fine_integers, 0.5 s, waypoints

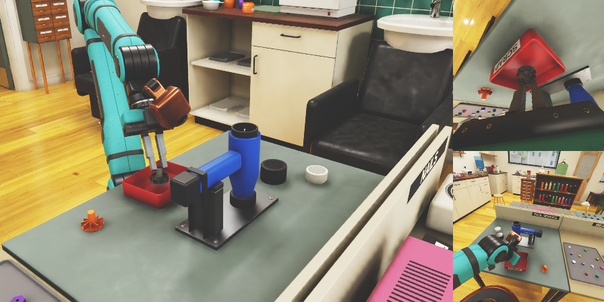R 315 -167 63, 45 -30 -84, 55 84 0, 12. Camera 870 -783 477, -48 77 -42, 85 53 1
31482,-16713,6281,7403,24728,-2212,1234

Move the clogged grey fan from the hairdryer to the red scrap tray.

31511,-16679,4257,7406,24733,-2213,0
